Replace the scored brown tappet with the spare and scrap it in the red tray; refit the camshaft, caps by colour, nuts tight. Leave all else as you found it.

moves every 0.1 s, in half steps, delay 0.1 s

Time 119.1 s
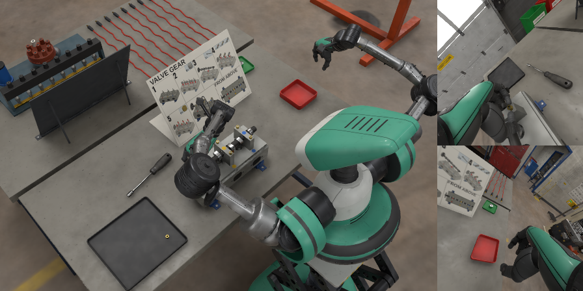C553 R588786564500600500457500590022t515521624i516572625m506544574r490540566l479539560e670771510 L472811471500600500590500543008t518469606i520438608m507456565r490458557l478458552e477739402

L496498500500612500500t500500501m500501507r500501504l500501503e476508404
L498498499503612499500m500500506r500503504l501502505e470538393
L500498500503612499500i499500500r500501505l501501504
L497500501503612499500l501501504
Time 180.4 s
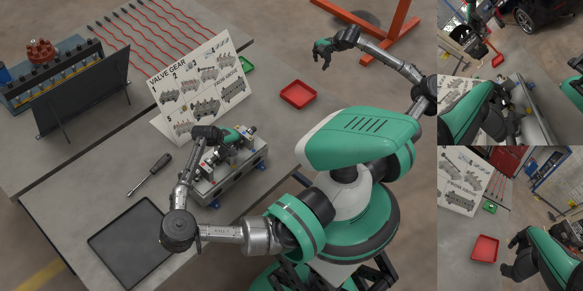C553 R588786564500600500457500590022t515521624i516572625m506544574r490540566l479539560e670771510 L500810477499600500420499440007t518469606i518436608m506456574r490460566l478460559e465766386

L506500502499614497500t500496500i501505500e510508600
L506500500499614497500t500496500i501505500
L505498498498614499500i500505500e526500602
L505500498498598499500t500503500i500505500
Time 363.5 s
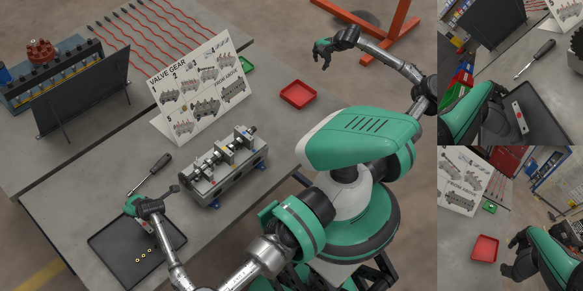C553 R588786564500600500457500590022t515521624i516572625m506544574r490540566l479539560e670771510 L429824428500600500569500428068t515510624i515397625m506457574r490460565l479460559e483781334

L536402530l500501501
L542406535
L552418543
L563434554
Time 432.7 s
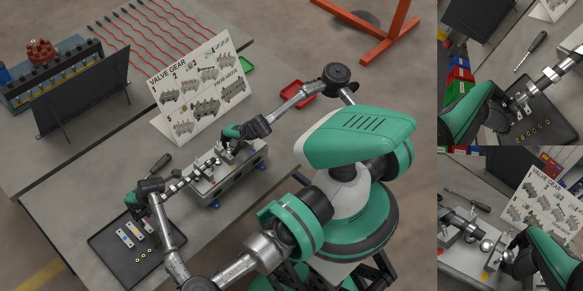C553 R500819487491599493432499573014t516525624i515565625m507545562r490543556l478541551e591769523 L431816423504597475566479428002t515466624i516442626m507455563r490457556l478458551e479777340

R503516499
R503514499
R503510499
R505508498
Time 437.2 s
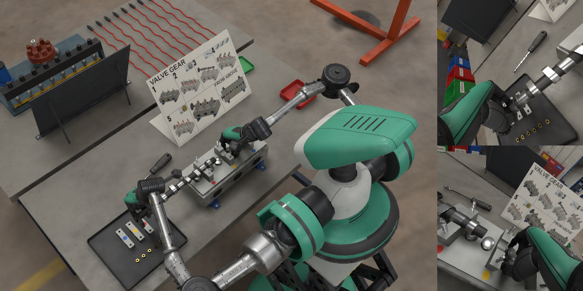C553 R501821487492599493432500573014t516527623i516570624m506543571r490541563l479540557e591770523 L432816422504597475566479428002t515466624i516442626m507455563r490457556l478458551e479777340

R503490503496500499500t499489501i499506501r500500502l500500502
R504486508491500496500t499489501i499507501
R504490508489500496500t500497500i500502500m500500502r500500502l500499501
Rt500501500i500499500
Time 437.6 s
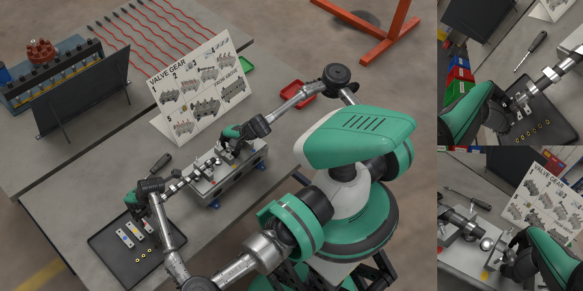C553 R501820488493599489432503573026t515518624i515575625m506543573r490541565l479540559e592770523 L431816423504597475566479428002t515466624i516442626m507455563r490457556l478458551e479777340

hold
hold
hold
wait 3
R503498503495500502500
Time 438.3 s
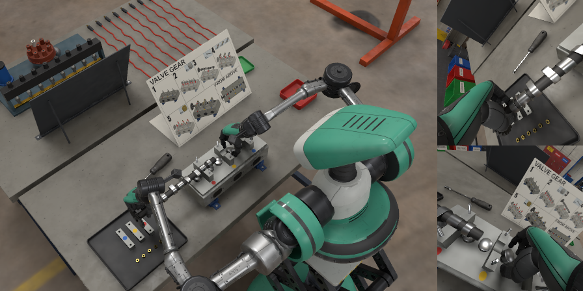C553 R501819488494599487432506573025t515519624i515575625m506543574r490540566l479539560e593770524 L431816423504597475566479428002t515466624i516442626m507455563r490457556l478458551e479777340

R502500505489500502500
R504500506487498501500
R505500504489498502500
hold
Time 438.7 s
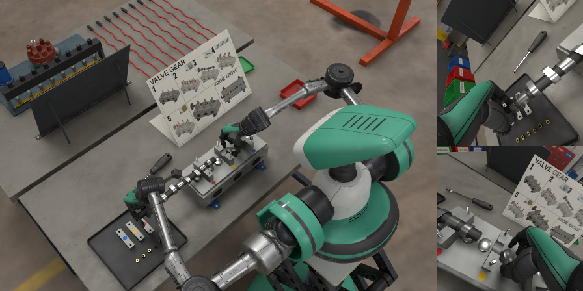C553 R501820489493598479431510572025t515519624i515575625m506543574r490540566l479539560e596772525 L431816423504597475566479428002t515466624i516442626m507455563r490457556l478458551e479777340

R502498501
hold
Rt500505500i500495500
hold
Ri500495500
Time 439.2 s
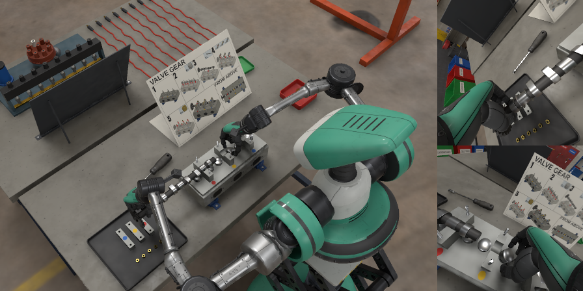C553 R501819489493597478431511572021t515521624i515572625m506543574r490540566l479539560e596772525 L431816423504597475566479428002t515466624i516442626m507455563r490457556l478458551e479777340

Rt500504500i500495500
Rt500504500i500495500
Rt500504500i500495500
Rt500500499i500498500
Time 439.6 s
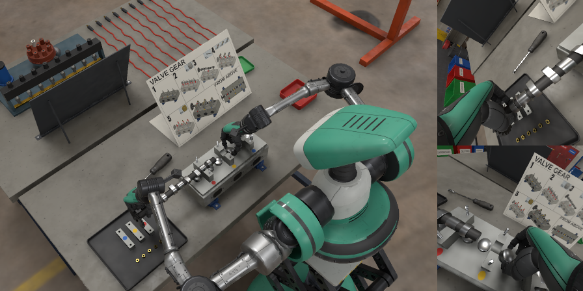C553 R501819489493597478431511572015t515525624i515568626m506543574r490540566l479539560e596772525 L431816423504597475566479428002t515466624i516442626m507455563r490457556l478458551e479777340

Rt500505499i500494498m500500499r500500499
Rt501510498i501489497m500500497r500500497l500500498
Rt501513497i502487496l501500497
Rt501510498i502490498m500500497r500500497
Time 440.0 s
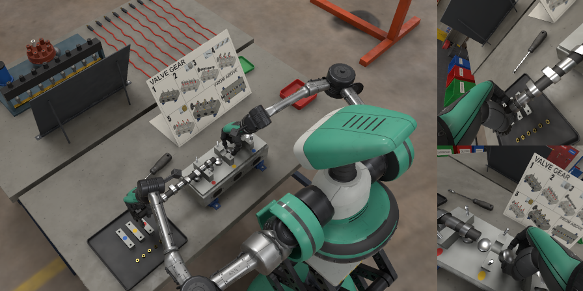C553 R501819489493597478431511572013t515526624i515566625m506543572r490540565l479539558e596772525 L431816423504597475566479428002t515466624i516442626m507455563r490457556l478458551e479777340

Rt501506499i501494499m500500497r500500497l501501497
Rt500504499i500495499m500500497
Rm500500497r499500497l500500498
Rm500500497l500501498
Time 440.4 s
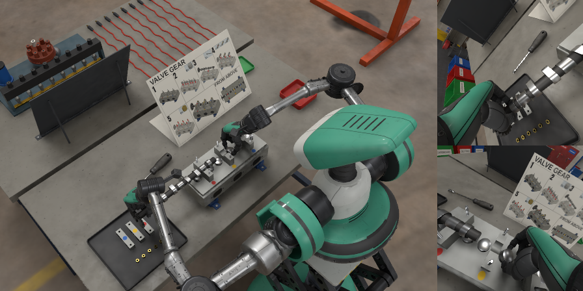C553 R501819489493597478431511572014t515526624i516567626m506543569r491540561l479539555e596772525 L431816423504597475566479428002t515466624i516442626m507455563r490457556l478458551e479777340

R503498499m500501498r500501498
R503496497504500500500
R501496496508500496500
R500494496512500496500
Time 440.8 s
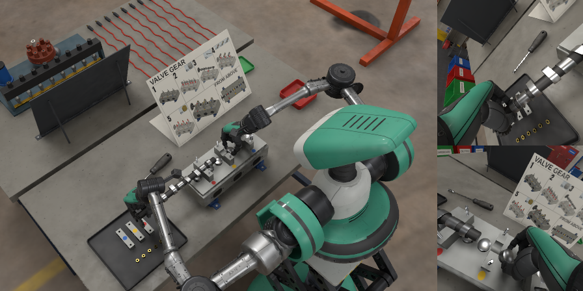C553 R501819489493598480431510572014t515526624i515567625m506544566r490541559l479540553e595771525 L431816423504597475566479428002t515466624i516442626m507455563r490457556l478458551e479777340

R500494494514500497500
R502494494514500497500
R502496494515500495500
R500496494517500496500
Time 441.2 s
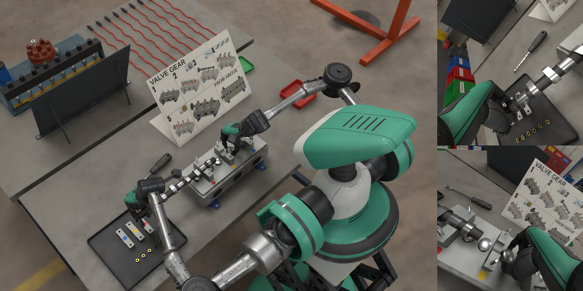C553 R501819488496599489432505573014t515526624i515567625m506544566r491541559l479540553e591769523 L431816423504597475566479428002t515466624i516442626m507455563r490457556l478458551e479777340

R500496494514500497500
R501498496512500496500
hold
R503498499503500499500
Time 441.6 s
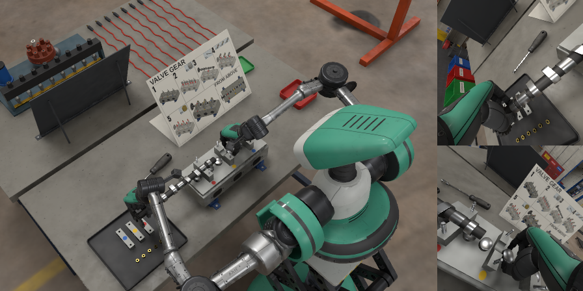C553 R501818488499600499432500573014t515526624i515567625m506544566r491541559l479540553e588766521 L431816423504597475566479428002t515466624i516442626m507455563r490457556l478458551e479777340

hold
hold
R502500501
R502502501
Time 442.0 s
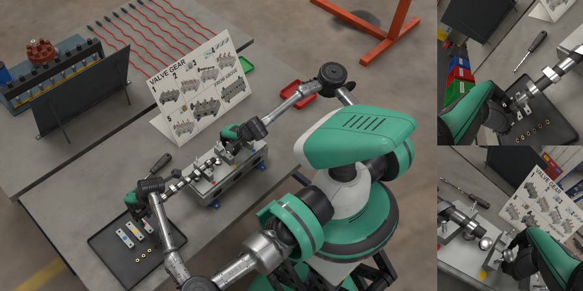C553 R501818488500600500432500573014t515526624i515567625m506544566r491541559l479540553e587766521 L431816423504597475566479428002t515466624i516442626m507455563r490457556l478458551e479777340

R502504501
R503504499
R503504499
R503504499
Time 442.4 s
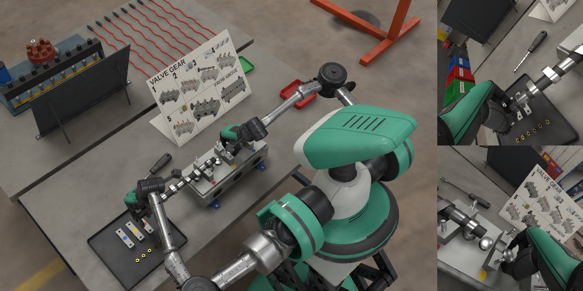C553 R501819488500600500432500573014t515526624i515567625m506544566r491541559l479540553e587767521 L431816423504597475566479428002t515466624i516442626m507455563r490457556l478458551e479777340

R503504499
R503504499
R503504499
hold
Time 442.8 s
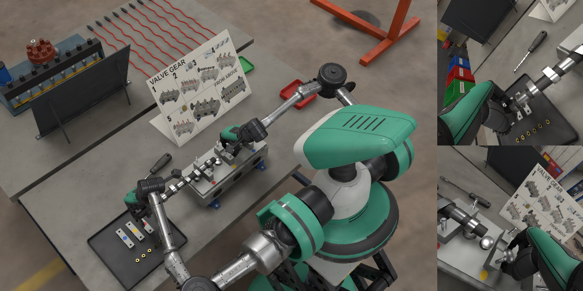C553 R501821488500600500432500573014t515526624i515567625m506544566r491541559l479540553e587767521 L431816423504597475566479428002t515466624i516442626m507455563r490457556l478458551e479777340

hold
Rt500504499i501496499
Rt500501500i500499500
R502500501t500499500i500501500
Rt500498500i500501500
Rt500498500i500502500
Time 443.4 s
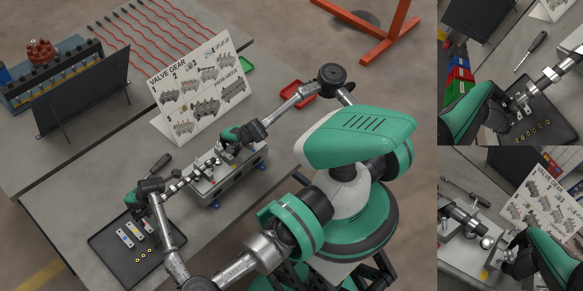C553 R501821488500600500432500573016t515524624i515568625m506544566r491541559l479540553e587767521 L431816423504597475566479428002t515466624i516442626m507455563r490457556l478458551e479777340

Rt500498500i500503500
Rt500496500i500507500m500500501r500500501l500500501
Ri500508500m500499504r500500503l500499502
Ri499507500m500500506r499500504l501498503
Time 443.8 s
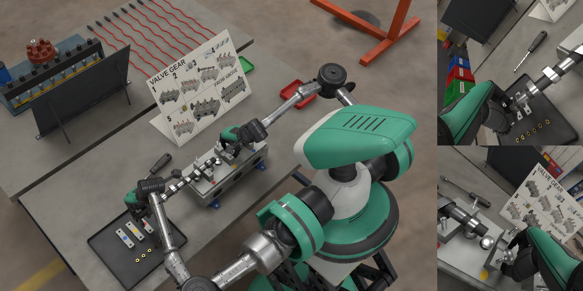C553 R501821488500600500432500573022t515521624i515573625m506544567r491541560l479540554e587768521 L431816423504597475566479428002t515466624i516442626m507455563r490457556l478458551e479777340

Ri499505500m500500506l501498503
R503498499t500501500i500500501m500500505r500499504l500500504
R503482499t501505500i501496500m500500502
R502462501t501510499i501491499m500500498r500500499l500501500
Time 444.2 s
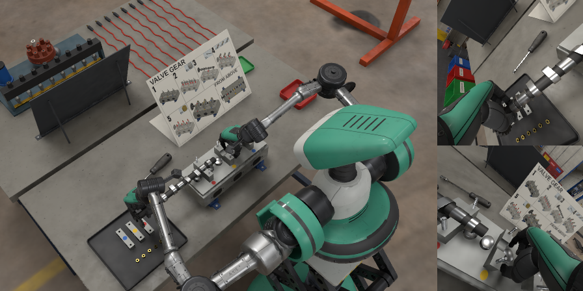C553 R501820488500600500432500573022t515522624i515575626m506543574r490540565l479539559e587767521 L431816423504597475566479428002t515466624i516442626m507455563r490457556l478458551e479777340

R502438501503500503500t501512498i501487498m500500497r500500497l501500497
R501420496507500505500t499496500i499501500m500500501r500500501l500500501
R490410486508500507500t499492501i499505501r500500502l500500502
R474412471508500507500r500500502l500500502
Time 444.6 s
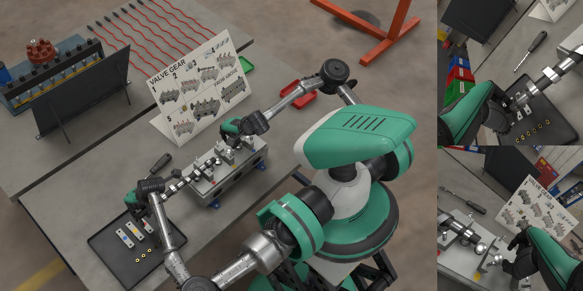C553 R500804487496600503432495573018t515524624i515571625m506543573r490540565l479539559e587760519 L431816423504597475566479428002t515466624i516442626m507455563r490457556l478458551e479777340

R452440450508500507500r500500501l500500501
R433472432510500508500
R424492423509498510500
R422498422509498510500
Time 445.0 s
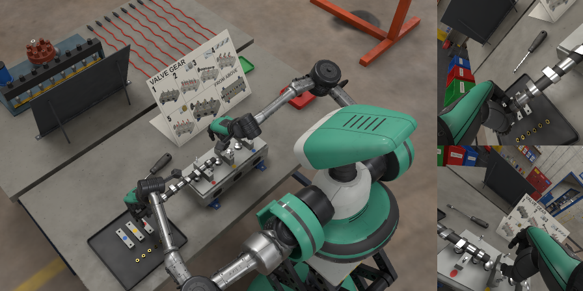C553 R486796474491599510432487572022t515521624i515572626m506544574r490540566l478539560e573754507 L431816423504597475566479428002t515466624i516442626m507455563r490457556l478458551e479777340

R426500423509500510500
R431502427507500509500
R441514440504498506500
R453528455
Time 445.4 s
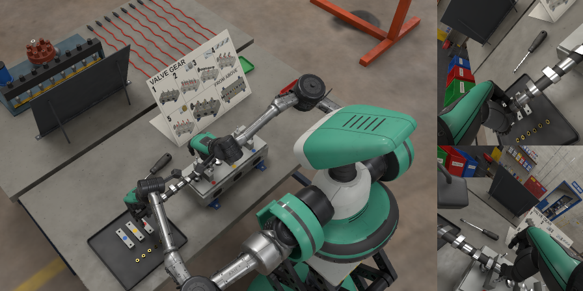C553 R471797460487598515433480571022t515521624i515572626m506544574r490540566l478539560e560754490 L431816423504597475566479428002t515466624i516442626m507455563r490457556l478458551e479777340

R474538473 L502494501
R493542491
R502530501
R502514501
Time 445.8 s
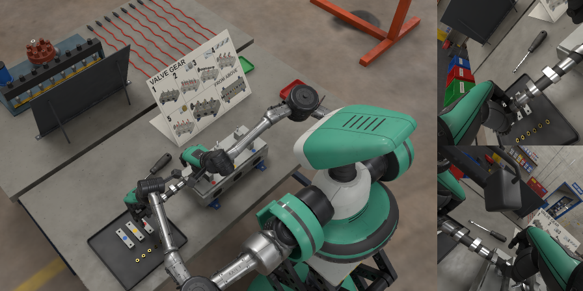C553 R467805456486598515432480571022t515521624i515572626m506544574r490540566l478539560e557758486 L431816423504597475566479428002t515466624i516442626m507455563r490457556l478458551e479777340

hold
R503500499
hold
hold
R502514501e499514504
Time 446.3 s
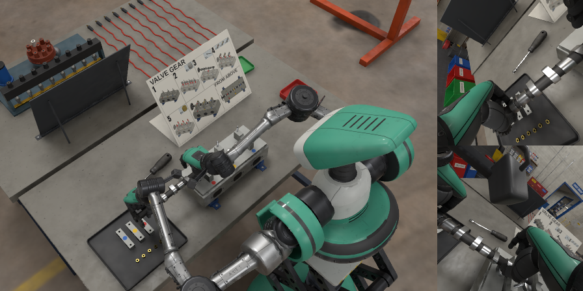C553 R467805456486598515432479571022t515521624i515572626m506544574r490540566l478539560e557758486 L431816423504597475566479428002t515466624i516442626m507455563r490457556l478458551e479777340

R503528503e496532509
R503536503e495540509
R502534501e496534505
R502528501e499524504
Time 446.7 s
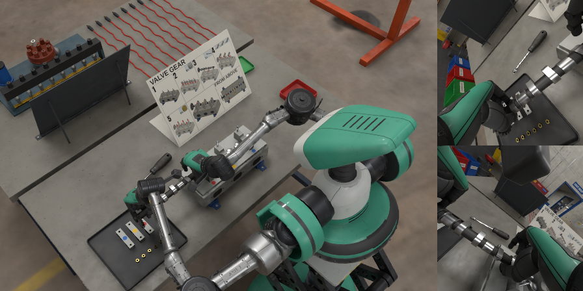C553 R467812457486598515432480571022t515521624i515572626m506544574r490540566l478539560e556765488 L431816423504597475566479428002t515466624i516442626m507455563r490457556l478458551e479777340

R504522500e499524504
Re497516501
R502502501
hold
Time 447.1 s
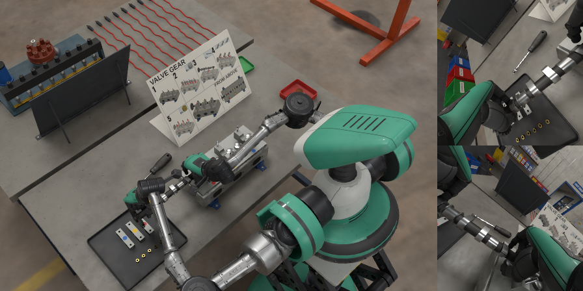C553 R467816457486598515432479571022t515521624i515572626m506544574r490540566l478539560e556769488 L431816423504597475566479428002t515466624i516442626m507455563r490457556l478458551e479777340

Rt500503500i500497500
Rt500505500i500494500
Rt500505500
Rt500505500i500494500
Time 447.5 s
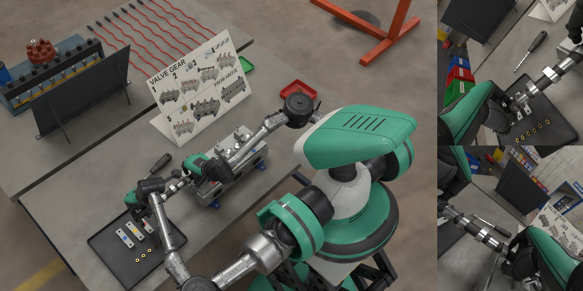C553 R467816457486598515432479571015t515525624i515568626m506544574r490540566l478539560e556769488 L431816423504597475566479428002t515466624i516442626m507455563r490457556l478458551e479777340

Rt500504500i500494500
Rt500504500i500494500
Rt500504500i500494500
Rt500504500i501494500
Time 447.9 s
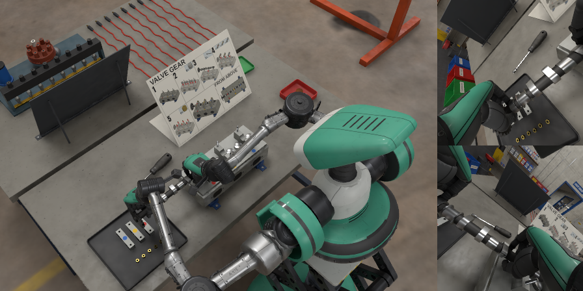C553 R467816457486598515432479571008t515530624i515562626m506544574r490540566l478539560e556769488 L431816423504597475566479428002t515466624i516442626m507455563r490457556l478458551e479777340

Rt500504500i500499499
Rt501510497i502487496m500500499r500500499l500500499
Rt502521492i504477490m500500497r500500497l501500497
Rt503529487i506469485
Rm500500497r500500497l501501497
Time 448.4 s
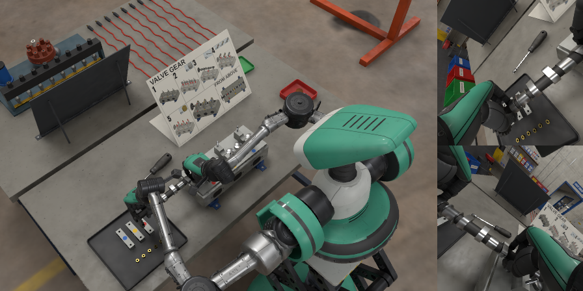C553 R467816457486598515432480571003t515533624i516559625m506544572r490540564l479539558e556769488 L431816423504597475566479428002t515466624i516442626m507455563r490457556l478458551e479777340

Rt503528488i506470486m500500497r500500497l501500497
Rm500500497r500500497l500500498
Rm500500497r500500497l500500498
hold
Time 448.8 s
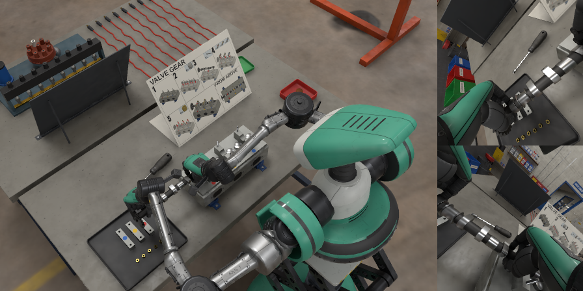C553 R467816457486598515432480571003t515533624i516558626m506544568r491540560l479540554e556769488 L431816423504597475566479428002t515466624i516442626m507455563r490457556l478458551e479777340

Rm500500497r500501497l500501498
hold
R503492497m500500497l500501498
Rm500500497r499501499
hold
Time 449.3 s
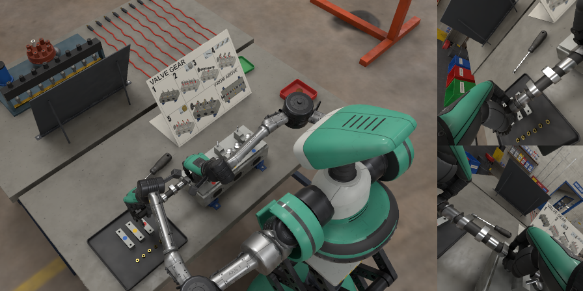C553 R467816457486598515432480571003t515533624i516558626m507544564r490541557l478541552e556769488 L431816423504597475566479428002t515466624i516442626m507455563r490457556l478458551e479777340

hold
R503478499i506470485m500501499r500501499l500501499 L504478500
R503462499 L504462501
R504442500 L504444501
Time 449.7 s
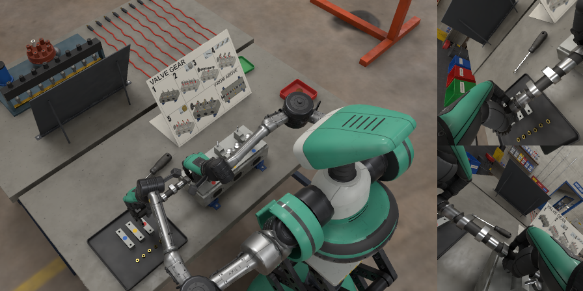C553 R467813457486598515432480571003t515533624i516558626m507545563r490542556l478542551e556767488 L431813423504597475566479428002t515466624i516442626m507455563r490457556l478458551e478776340

R509426504 L509434505
R525422518 L525430520
R542434537e534450540 L542436537
R558458551e548456559 L557458553
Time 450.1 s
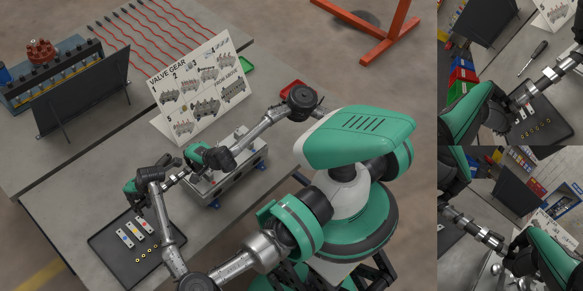C553 R470801459486598515432479571003t515533624i516558626m507545562r490542556l478542551e558762490 L434802425504597476566479428002t515466624i516442626m507455563r490457556l478458551e477774343

R567478561 L567480561
R569492562 L570492565
R569496562 L569496562
R569494562 L569496562
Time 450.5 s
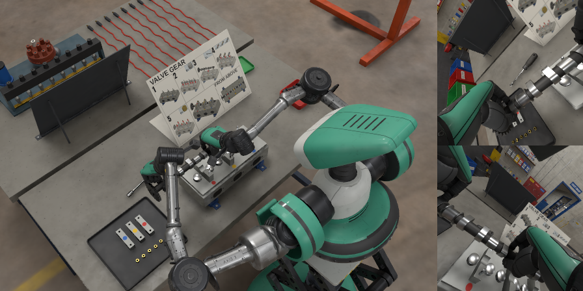C553 R485798474485598515432479571003t515533624i516558626m507545562r490542556l478542551e572756507 L449799440504597475566479428002t515466624i516442626m507455563r490457556l478458551e472768352

R569494562 L569494562e481472551
R569496562 L569496562e483466556
R566502559 L565502561
R553518547 L552520549
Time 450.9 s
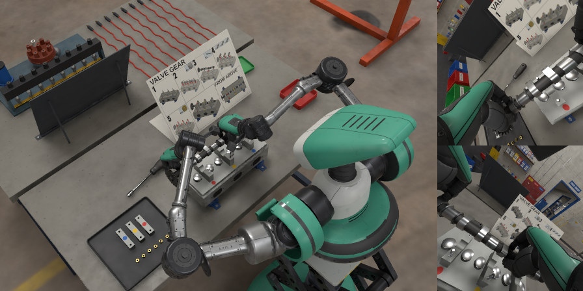C553 R500798487485598515432479571003t515533624i516558626m507545562r490542556l478542551e588757519 L463799453504597475566479428002t515466624i516442626m507455563r490457556l478458551e468762364

R539536532 L539536534
R520542514 L522542517
R507540503 L507540505
R501532496 L503532499
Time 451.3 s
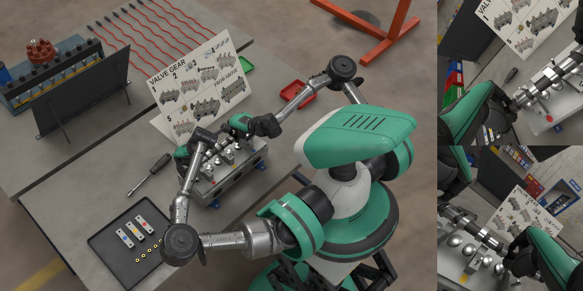C553 R505808492486598515432480571003t515533624i516558626m507545562r490542556l478542551e594762523 L469809458504597475566479428002t515466624i516442626m507455563r490457556l478458551e466763368

R501520496 L503520497
R503506497 L503506499
hold
hold
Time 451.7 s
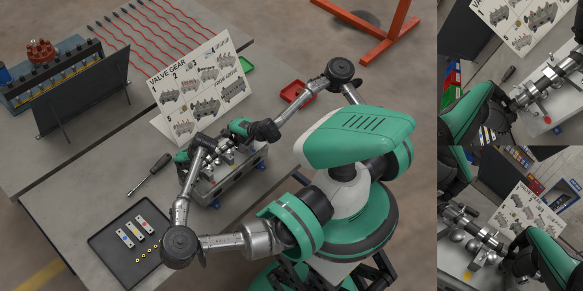C553 R505811492486598515432480571003t515533624i516558626m507545562r490542556l478542551e593763523 L469812458504597475566479428002t515466624i516442626m507455563r490457556l478458551e466764368

hold
R501500496 L501500496
R501506496 L503508497
R503510497 L503512497
R503510497 L503512499
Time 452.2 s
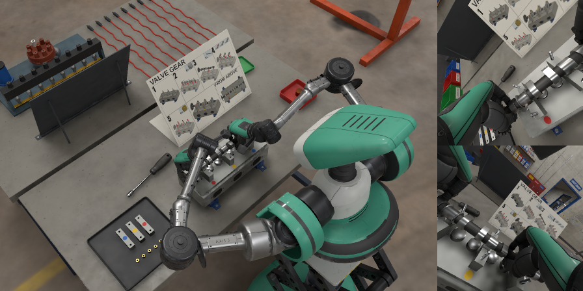C553 R505813491486598515432480571003t515533624i516558626m507545562r490542556l478542551e593764523 L469814458504597475566479428002t515466624i516442626m507455563r490457556l478458551e466765367

R503510497 L503510499
R501508496 L503508499
R503504497 L500504500
R503500497 Lt506470486i506528486
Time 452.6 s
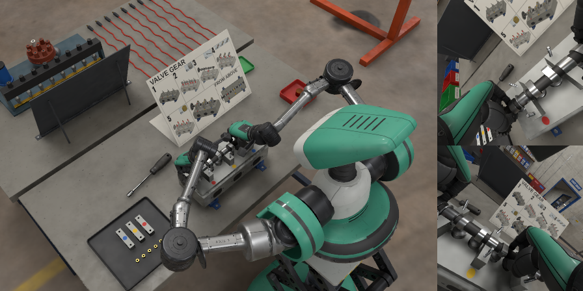C553 R505816491486598515433479571003t515534624i516558626m507545562r490542556l478542551e593765523 L469817458504597476566479428002t515466624i516443625m507455563r490457556l478458551e466766367

hold
R503498497500500500500
R503502497t502521492i504477490r500501500 L502502501t504477491i504520491
Rt501507498i501492498 Lt501492498i501507498
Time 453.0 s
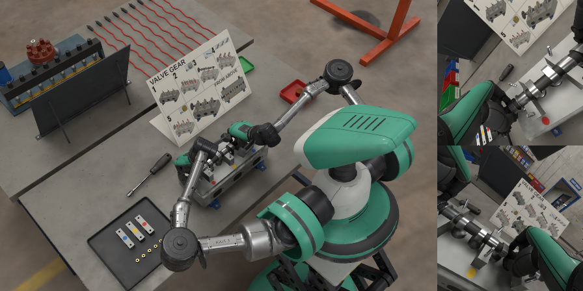C553 R505816491485598515433479571003t515534624i516559626m507545562r490542556l478542551e593765523 L469817458504597476566479428001t516466624i516445625m507455563r490457556l478458551e466766367

Rt500499500i499500500r500499500 L500500500t500501500i500499500
R501500496t500498500i499501500r500499500 L500498500t500502500i500498500
Rt500498500i500501499 Lt500502500i500498500
Rt500498500i500501499 Lt500502500i500498500
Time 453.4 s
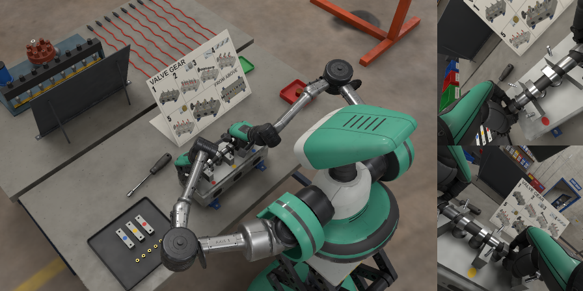C553 R505816491485598515433479571007t515532624i516562626m507545562r490542556l478542551e592765523 L469817458504597476566479428005t516469624i516442625m507455563r490457556l478458551e466766367

Rt500495500i499505499m500500502r500500501l500499501 Lt500505500i499493500m500500502r500501502l500501501
Rt500489500i499511499r500498503l501497503 Lt500510500i499488500r500503504l500501502
Ri499512499m500499507r500499506l500499504 Li499487500m500501507r500502508l501502505
Rt500494501i500506500m500498508r500499504l500499503 Lt499505500m500501504l501501503
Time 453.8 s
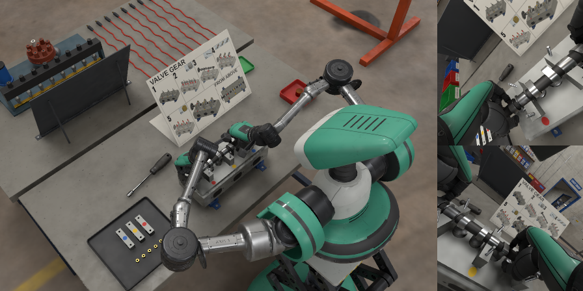C553 R505816491486598515433479571018t515524624i515570625m507545564r490540558l478540553e592765523 L469817458504597476566479428016t516476624i515433625m507455565r490460559l478459553e466766367

Rm500499508r500500503l501499505 Lm500501507r500500506l501502503
Rr500500502l501499504 Lm500500505r500500506l501501503
Ri500499500r500500502l501500504 Lm500500505r499499506
R500498500r500500502 Lr499499505
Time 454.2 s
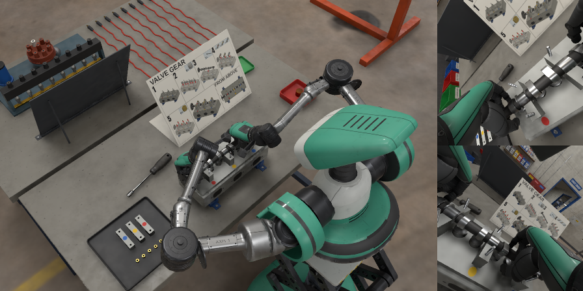C553 R505816491486598515433479571023t515521625i515573625m507544573r490540563l479539558e592765523 L469817458504597475566479428022t515479624i515427625m507456573r490460568l479462558e466766368

Rr500500502l500500501 Ll500500501
R500496500r500500502 L500498500r500500499l500500501
R500496500m499500501 L500496500r501500496l500500502
R500494500 L500494500
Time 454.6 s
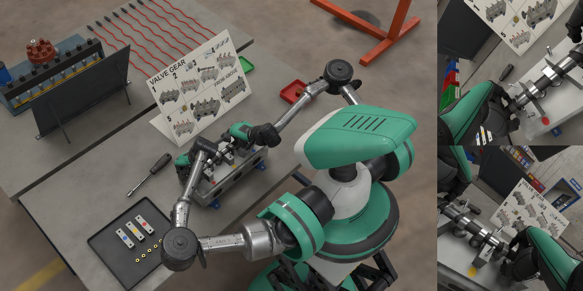C553 R505816491486598515433479571023t515521625i515573625m506544574r490540565l479539559e592765523 L469817458504597475566479428022t515479624i515427625m507457574r490459569l479462559e466766368

R500492500 L500492500r500500498l500499501
R500490500 L501490498r500500499e504490501
R500490500 L501490498
R502492501 L502490501
